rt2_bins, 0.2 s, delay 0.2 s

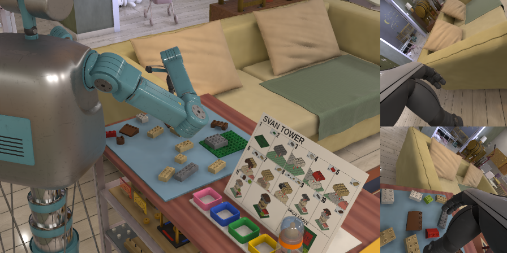R 490 -303 968, 0 0 -100, 100 8 0, 80, tips 15 -1 124, 21 93 126, 4 94 125. L 625 161 947, 0 0 -100, -100 0 0, 73, tips 15 -3 124, 21 -91 125, 4 -91 125. Base. Camera -1199 -839 1852, 83 23 -50, 27 -96 1

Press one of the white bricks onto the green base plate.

0 150 146 108 128 128 148 83 128 127 128 128 129 128 128 129 128 128 128 128 128 128 128 60 128 128 128 128 128 128 128 128 128 128 128 128
